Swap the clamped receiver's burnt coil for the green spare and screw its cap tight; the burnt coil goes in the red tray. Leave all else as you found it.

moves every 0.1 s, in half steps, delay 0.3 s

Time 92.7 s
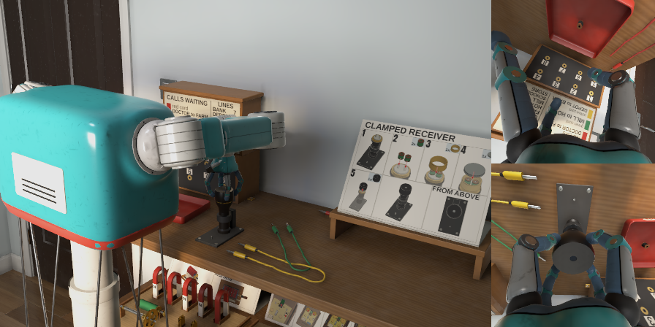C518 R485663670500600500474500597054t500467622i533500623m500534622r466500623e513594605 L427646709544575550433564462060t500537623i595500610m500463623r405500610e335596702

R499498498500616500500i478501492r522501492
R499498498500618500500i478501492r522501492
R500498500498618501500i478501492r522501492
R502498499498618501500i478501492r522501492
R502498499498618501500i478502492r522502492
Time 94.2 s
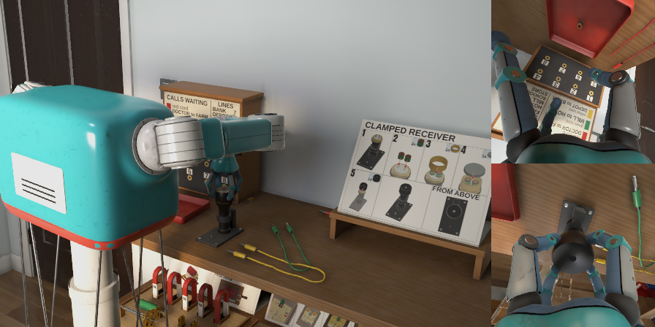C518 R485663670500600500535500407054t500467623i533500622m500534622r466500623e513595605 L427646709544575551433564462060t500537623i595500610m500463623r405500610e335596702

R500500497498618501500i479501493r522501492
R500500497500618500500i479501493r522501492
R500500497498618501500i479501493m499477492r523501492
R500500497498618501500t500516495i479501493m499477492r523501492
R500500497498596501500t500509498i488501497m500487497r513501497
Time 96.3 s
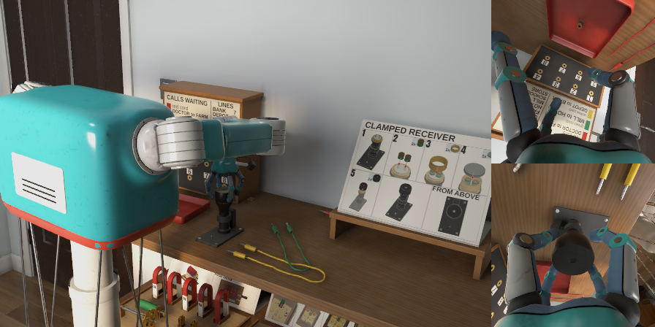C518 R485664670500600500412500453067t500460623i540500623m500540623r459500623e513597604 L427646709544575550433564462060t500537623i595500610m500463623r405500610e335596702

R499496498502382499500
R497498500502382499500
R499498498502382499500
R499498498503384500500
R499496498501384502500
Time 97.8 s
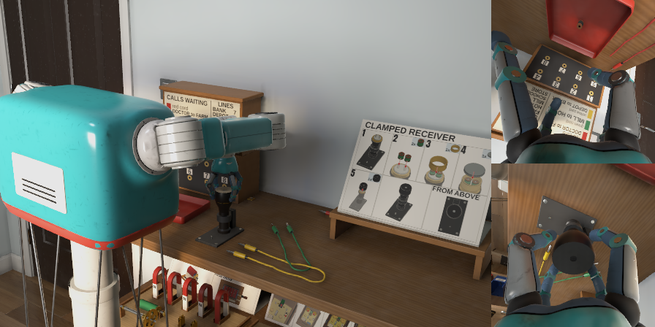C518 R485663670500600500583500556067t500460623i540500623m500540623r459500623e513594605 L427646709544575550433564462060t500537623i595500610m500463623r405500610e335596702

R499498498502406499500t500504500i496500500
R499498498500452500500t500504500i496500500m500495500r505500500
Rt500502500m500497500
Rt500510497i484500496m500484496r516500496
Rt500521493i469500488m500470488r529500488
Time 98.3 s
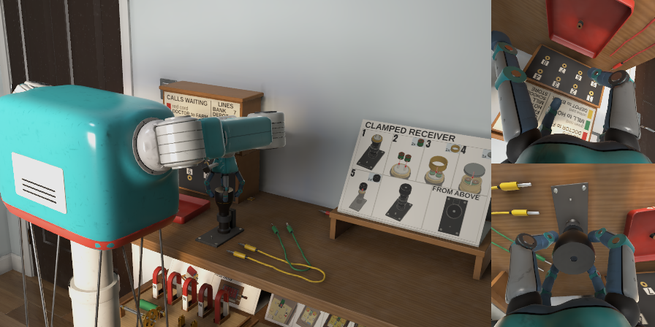C518 R485663670500600500488500599061t500463623i537500623m500537623r463500623e513594605 L427646709544575550433564462060t500537623i595500610m500463623r405500610e335596702

Rt500526489i462500481m500462481r536500481
Rt500523491i465500484m500466484r533500484
R499496498500522500500t500520492i470500487m500470487r529500487
R499496498500570500500t500518494i472500489m500472489r526500490
R498496497500604500500t500517494i474500490m500474490r525500490
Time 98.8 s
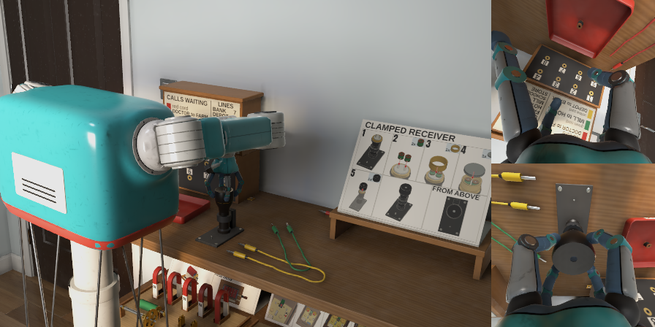C518 R485664670500600500476500597053t500467622i534500622m500534622r467500622e513594605 L427646709544575550433564462060t500537623i595500610m500463623r405500610e335596702

R499496496500616500500t500516494r524500491
R500496497498618501500t500516495i475500491m500475491
R498496497497620500500r523500492
R498496497497620500500t500516495
R498496497498618501500
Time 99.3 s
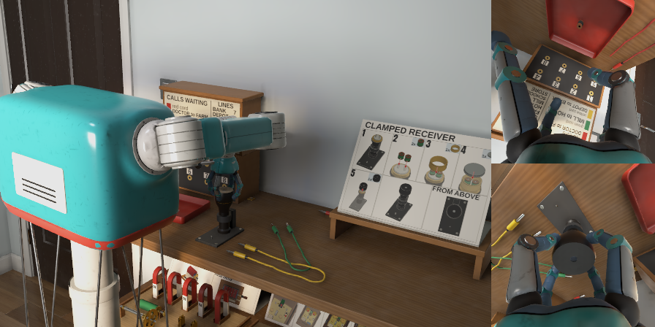C518 R485664670500600500552500585054t500467622i534500622m500534623r467500622e513594605 L427647709544575550433564462060t500537623i595500610m500463623r405500610e335596702

R499496496498618501500
R498496497497618500500
R498496497497618500500t500515495i476500492m500477492r522500492e499510498
R498496497500618500500
R498496497500618500500
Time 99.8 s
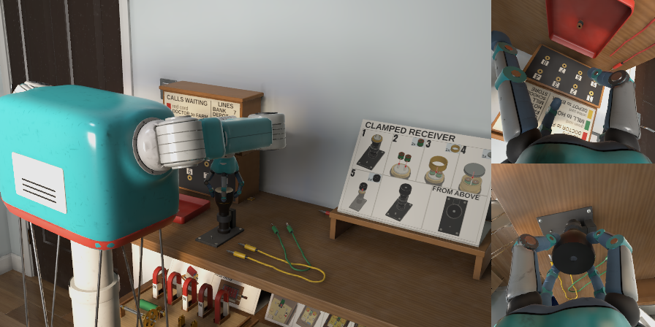C518 R485664670500600500599500490054t500466622i534500622m500534623r467500622e513594605 L427647709544575550433564462060t500537623i595500610m500463623r405500610e335596702

R498496497498618501500
R498496497498618501500
R498496497498620501500
R499496498498620501500
R499496498498618501500
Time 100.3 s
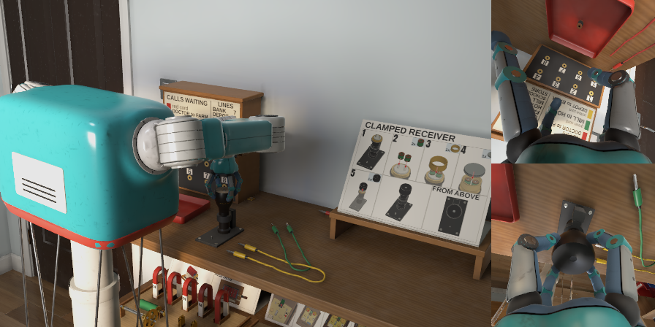C518 R485664670500600500534500406054t500466622i534500623m500534623r467500623e513596605 L427647709544575550433564462060t500537623i595500610m500463623r405500610e335596702

R499496498498618501500
R499496498498618501500
R499496498498618501500
R499496498500618500500
R499496498500596500500t500509497i486500496m500486496r513500496
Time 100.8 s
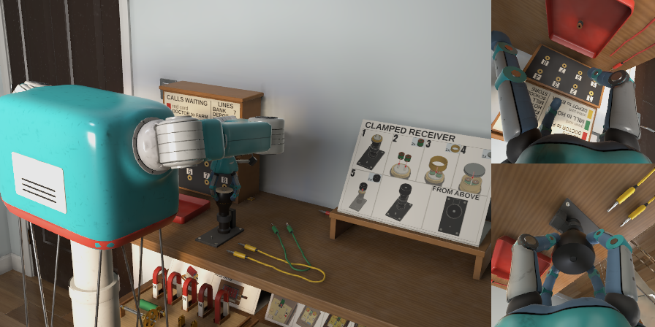C518 R485664670500600500430500429054t500466622i534500623m500534623r467500623e513597605 L427647709544575550433564462060t500537623i595500610m500463623r405500610e335596702

R499496498501550502500t500501500i499500500m500499500r501500500
Rt500499500i501500500m500501500r499500500
Rt500498500i502500500m500502500r498500500
R499498498500500500500t500497500i503500500m500503500r497500500
Rt500496500i503500500m500503500r496500500
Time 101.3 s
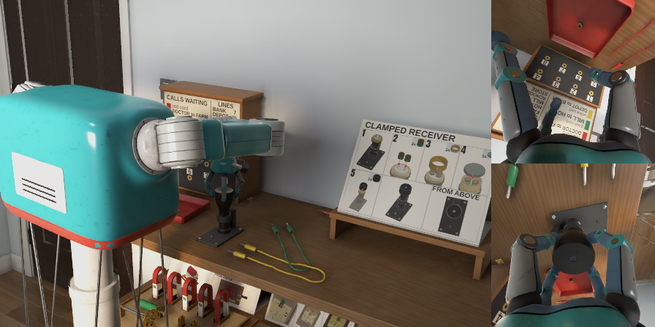C518 R485664670500600500400500499056t500465623i535500623m500535623r466500623e513598605 L427646709544575550433564462060t500537623i595500610m500463623r405500610e335596702

Rt500497500i503500500m500503500r497500500
Rm500503500r497500500
Rt500499500
Rt500499500r498500500
R499496498500478500500i501500500
R499496498500430500500
R499496498502394499500
R499498498502384499500
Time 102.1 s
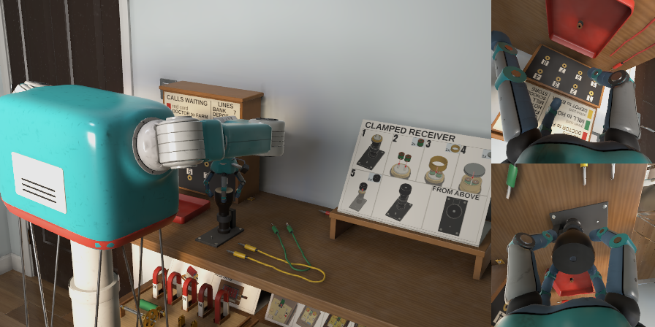C518 R485664670500600500400500497066t500460623i540500623m500540623r460500623e513598605 L427646709544575550433564462060t500537623i595500610m500463623r405500610e335596702

R500496497503384500500
R499496498503382500500
R499496498502382499500
R498498497502382499500
R499498498502382499500
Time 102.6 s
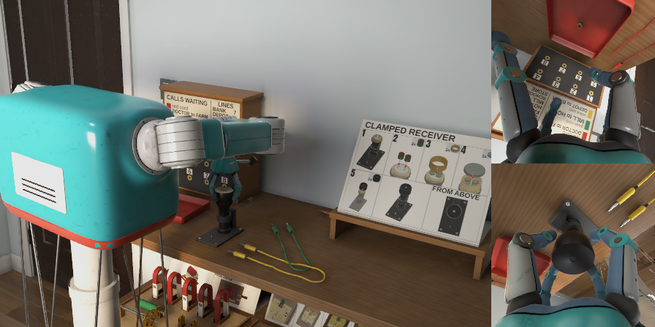C518 R485664670500600500448500414067t500460623i540500623m500540623r460500623e513597605 L427646709544575550433564462060t500537623i595500610m500463623r405500610e335596702

R499498498502382499500
R499496498500382500500
R499496498500382500500
R499498498503382500500
R499498498503382500500
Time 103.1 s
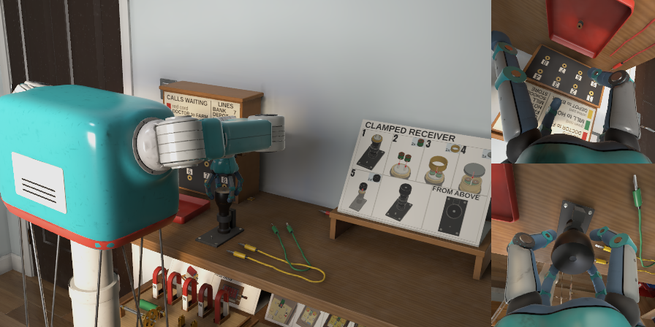C518 R485664670501600500555500416067t500460623i540500623m500540623r460500623e513596605 L427646709544575550433564462060t500537623i595500610m500463623r405500610e335596702

R499496498502382499500
R499496498502382499500
R499498498500382500500
R502498499500382500500
R499496498503382500500
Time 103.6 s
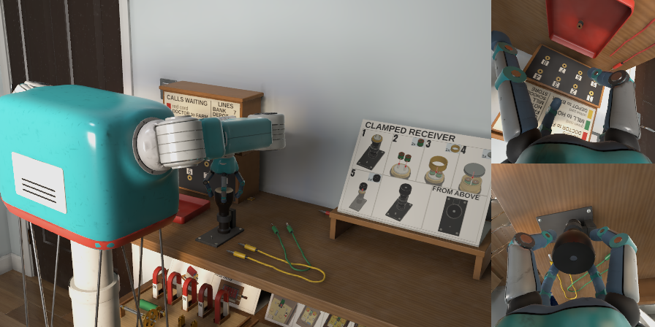C518 R485664670500600500600500502067t500460623i540500623m500540623r460500623e513595605 L427646709544575550433564462060t500537623i595500610m500463623r405500610e335596702

R499496498503382500500
R499498498502382499500t500504500i496500500m500495500r505500500
R499498498502382499500
R499496498500404500500t500504500i495500500
R499496498500452500500t500504500i496500500m500495500r505500500
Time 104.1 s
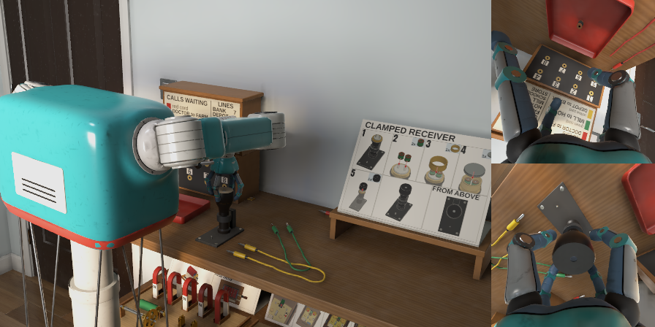C518 R485664670500600500542500591067t500460623i540500623m500540623r460500623e513594605 L427646709544575550433564462060t500537623i595500610m500463623r405500610e335596702

Rt500500501i499500500m500499500r501500500
Rt500507499i490500498m500488498r511500498
R499498498500500500500t500518494i474500491m500473490r526500490
Rt500527488i462500481m500461480r538500480
Rt500523490i466500484m500465483r534500483
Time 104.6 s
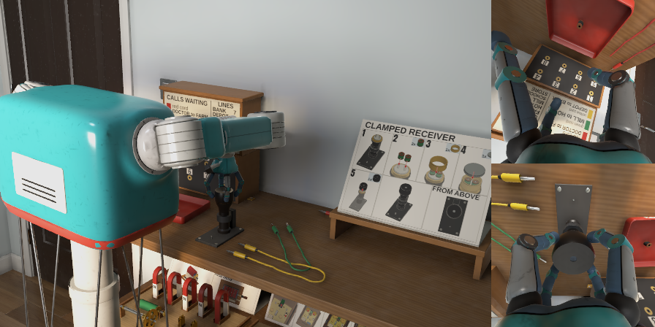C518 R485664670500600500477500597058t500465623i536500623m500536623r464500623e513594605 L427646709544575550433564462060t500537623i595500610m500463623r405500610e335596702

R498496497500522500500t500519493i471500488m500470487r530500488
R498496497500570500500t500518494i473500490m500472489r527500490
R499496498498604501500t500517494i474500490m500473489r526500490
R499496498497616500500t500516495i475500491m500474490r525500491
R499496498497618500500i476500491m500475491
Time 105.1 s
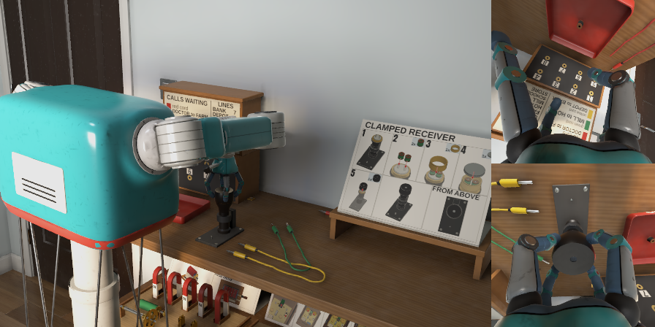C518 R485664670500600500491500600053t500467622i534500622m500534623r467500622e513594605 L427647709544575550433564462060t500537623i595500610m500463623r405500610e335596702

R499496496500618500500t500515495r524500491
R499498496500618500500i477500492
R499498496498618501500
R499496496497620500500m500476492r523500492
R499496496497620500500e500510497
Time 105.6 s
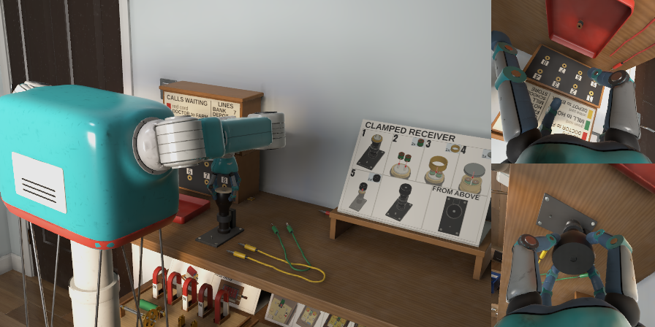C518 R485664670500600500578500562054t500467623i534500622m500534623r466500622e513594605 L427647709544575550433564462060t500537623i595500610m500463623r405500610e335596702

R499498496498618501500
R499498496498618501500m500477492
R499496496498618501500i477500492
R499498496498618501500
R499498496498618501500
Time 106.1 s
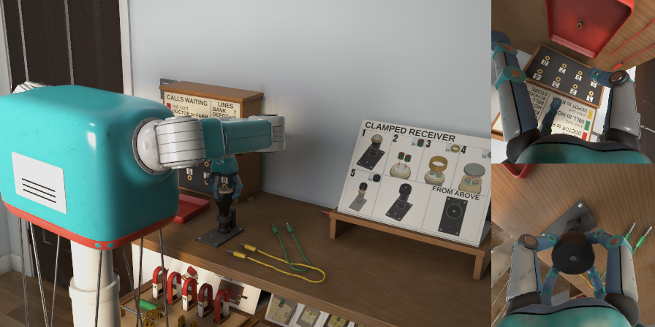C518 R485664670500600500585500447054t500466623i534500622m500534623r466500622e513596605 L427647709544575550433564462060t500537623i595500610m500463623r405500610e335596702

R499496496498618501500
R499496496498618501500
R498498497498620501500
R498498497498618501500
R498496497498618501500
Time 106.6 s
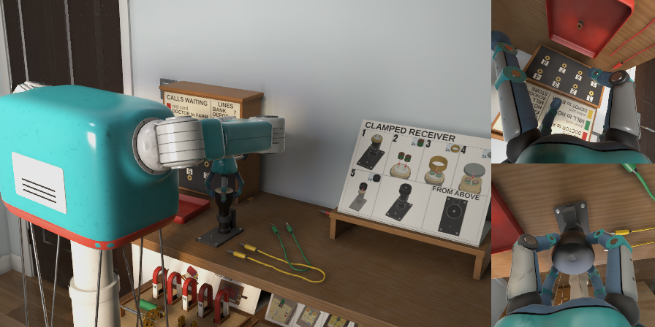C518 R485664670500600500489500401054t500466623i534500622m500534623r466500623e513596605 L427647709544575550433564462060t500537623i595500610m500463623r405500610e335596702

R498496497498618501500
R498498497498618501500
R498496497498596501500t500509497i487500496m500486496r514500496
R498496497500550500500t500501500i499500500m500499500r501500500
Rt500499500i501500500m500501500r499500500
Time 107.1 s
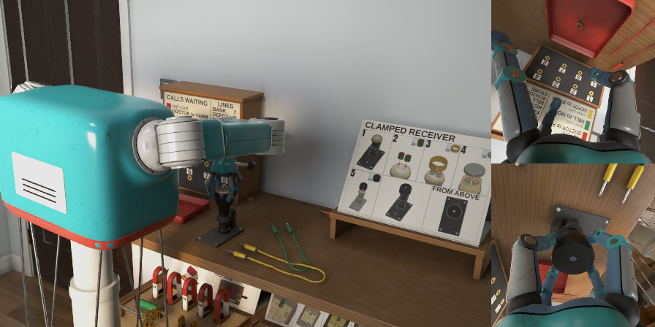C518 R485664670500600500406500467054t500466623i534500622m500534623r466500623e513598605 L427647709543575550433564462060t500537623i595500610m500463623r405500610e335596702

Rt500498500i502500500m500502500r498500500
Rt500497500i503500500m500503500r497500500
Rt500496500i504500500m500504500r497500500
Rm500503500r497500500
Rm500503500
Ri502500500
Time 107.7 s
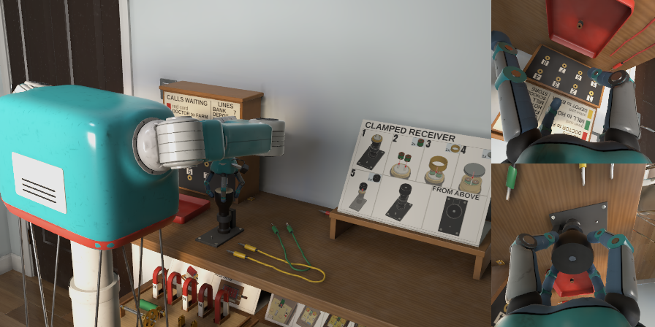C518 R485664670500600500400500500060t500463623i536500622m500536623r463500623e513598605 L427646709544575550433564462060t500537623i595500610m500463623r405500610e335596702

Rt500499500r499500500
R499498498500478500500
R499498498500430500500
R499496498503396500500
R500496500503384500500
R500498500502382499500
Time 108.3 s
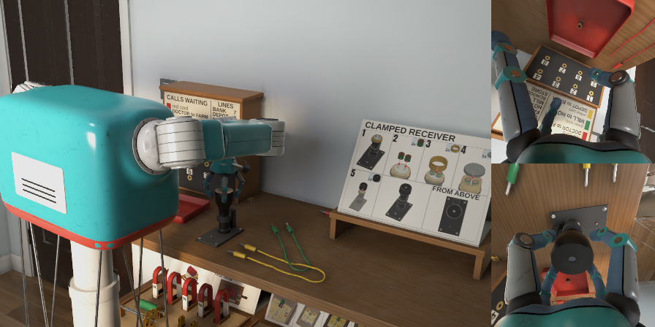C518 R485664670500600500400500493067t500460623i540500622m500540623r460500623e513598605 L427646709544575550433564462060t500537623i595500610m500463623r405500610e335596702

R499498498502382499500
R499496498502382499500
R499496498503382500500
R499496498503380500500
R500498497502382499500
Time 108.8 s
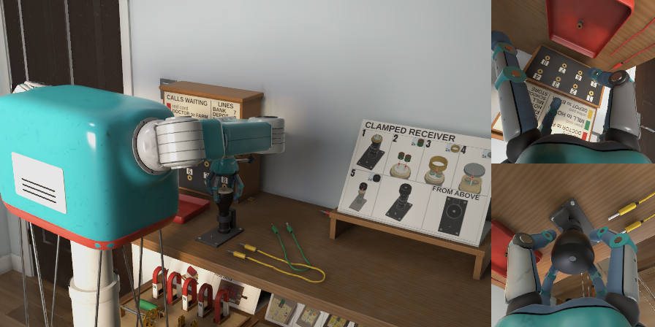C518 R485664670500600500458500409067t500460623i540500622m500540623r460500623e513597605 L427646709544575550433564462060t500537623i595500610m500463623r405500610e335596702

R499498498502382499500
R499498498500382500500
R499496498500382500500
R499496498503382500500
R499496498503382500500
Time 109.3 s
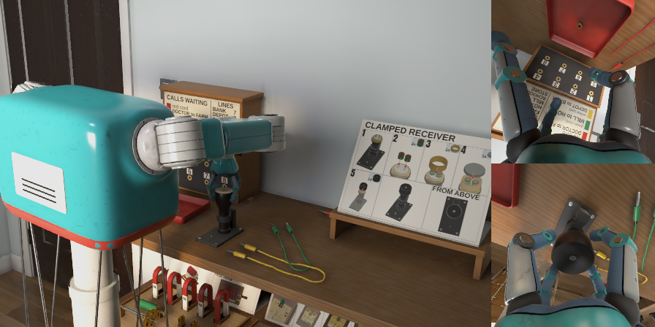C518 R485664670500600500572500430067t500460623i540500622m500540623r460500623e513596605 L427646709544575550433564462060t500537623i595500610m500463623r405500610e335596702

R499498498502382499500
R500498500502382499500
R499496498502382499500
R499496498502382499500
R499498498500382500500
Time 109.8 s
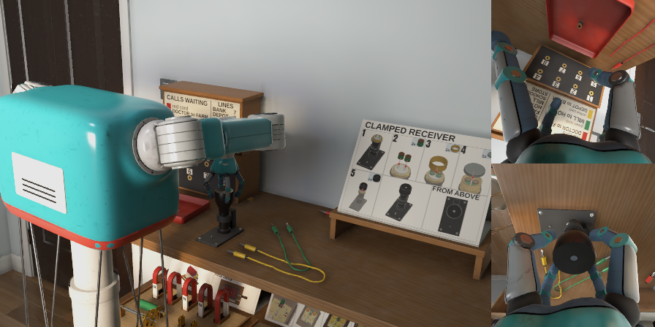C518 R485664670500600500594500534067t500460623i540500622m500540623r460500623e513595605 L427646709544575550433564462060t500537623i595500610m500463623r405500610e335596702

R499498498500382500500t500505500i496500500m500495500r505500500
R499498498503382500500
R499496498503404500500
R499498498500450500500t500504500i496500500m500495500r505500500
Ri496500500m500500501
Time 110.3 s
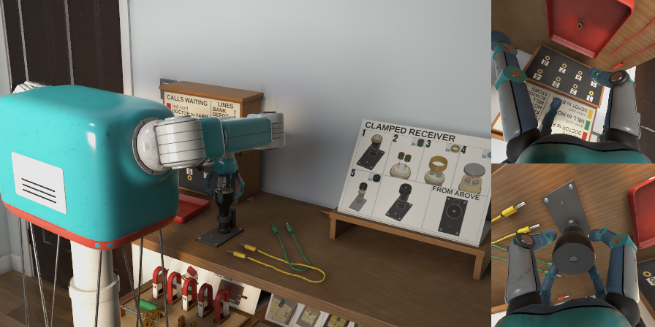C518 R485664670500600500510500599063t500462623i539500622m500538623r462500623e513594605 L427646709544575550433564462060t500537623i595500610m500463623r405500610e335596702

Rt500506499i491500499m500490498r510500498
Rt500517495i476500492m500474491r525500491
Rt500526489i465500483m500462481r537500482
Rt500522491i469500486m500467485r533500485
R499496498t500519493i473500489m500471488r528500488
R499496498500504500500t500518493i474500490m500472489r528500489
R499496498500538500500t500519493i472500489m500470488r529500488
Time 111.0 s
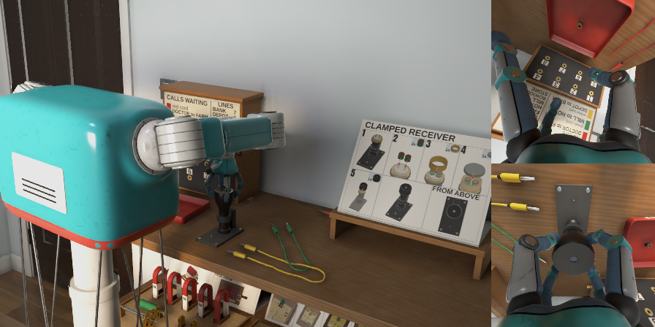C518 R485664670500600500477500597053t500467623i533500622m500534623r467500623e513594605 L427646709544575550433564462060t500537623i595500610m500463623r405500610e335596702

R499496498500580500500t500520492i471500488m500469487r530500487
R499496498500600500500r531500487
R499496498498602501500
R499496498498602501500
R499496498498602501500
